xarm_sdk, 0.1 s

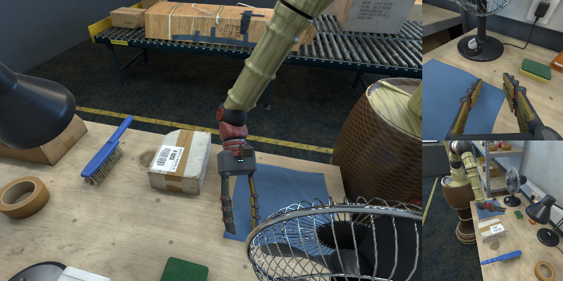R 405 -487 49, 77 28 -58, 44 -89 15, 52. Camera 696 -499 576, -72 -17 -67, -25 97 1
arm.set_servo_cartesian([405.3, -487.4, 48.8, 165.2, -53.3, 38.4])
arm.set_gripper_position(333)

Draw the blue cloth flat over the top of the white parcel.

arm.set_servo_cartesian([404.7, -490.1, 34.0, 164.9, -53.2, 38.4])
